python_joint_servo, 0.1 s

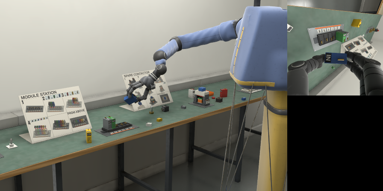R joints 71 37 -90 114 -49 -55 110, 813 -28 197, 68 19 -70, 56 48 68, 51, tips 0 -36 175, 15 38 178, -15 37 178. Torso joints 889. Base. Camera 617 2420 853, 5 -97 -25, -100 -5 1
arm.servo_j([1.240, 0.644, -1.572, 1.995, -0.859, -0.951, 1.911])
arm.gripper.move(0.051)
arm.move_thumb(0.000, -0.036, 0.175)
arm.move_index(0.015, 0.038, 0.178)
arm.move_middle(-0.015, 0.037, 0.178)
torso.move(0.889)
base.move(0.000, 0.000, 0.000)

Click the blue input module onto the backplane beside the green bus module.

arm.servo_j([1.210, 0.632, -1.535, 1.967, -0.839, -0.950, 2.016])
arm.gripper.move(0.036)
arm.move_thumb(0.000, 0.006, 0.157)
arm.move_index(0.015, 0.000, 0.164)
arm.move_middle(-0.015, 0.000, 0.165)
